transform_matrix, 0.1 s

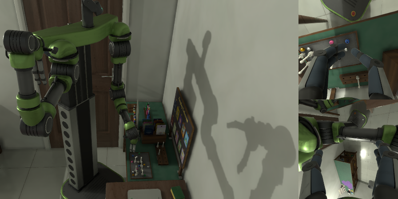R 188 -405 1668, -23 36 -90, 56 -71 -42, 126, tips 0 -75 146, 12 74 147, -12 74 147. L 301 147 804, 0 0 -100, -37 93 0, 13, tips 0 16 145, 12 -14 147, -12 -15 147. Base. Camera 1021 -940 2165, -42 71 -56, 83 55 9
right matrix: 0.794 0.565 -0.225 0.188 0.606 -0.707 0.363 -0.405 0.046 -0.425 -0.904 1.668; gripper: 0.126; thumb: 0.000 -0.075 0.146; index: 0.012 0.074 0.147; middle: -0.012 0.074 0.147
left matrix: -0.929 -0.370 0.000 0.301 -0.370 0.929 0.004 0.147 -0.001 0.004 -1.000 0.804; gripper: 0.013; thumb: 0.000 0.016 0.145; index: 0.012 -0.014 0.147; middle: -0.012 -0.015 0.147
base: 0.000 0.000 0.000

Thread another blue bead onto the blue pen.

left matrix: -0.931 -0.364 0.000 0.301 -0.364 0.931 0.004 0.147 -0.001 0.003 -1.000 0.769; gripper: 0.014; index: 0.012 -0.015 0.147; middle: -0.012 -0.015 0.146
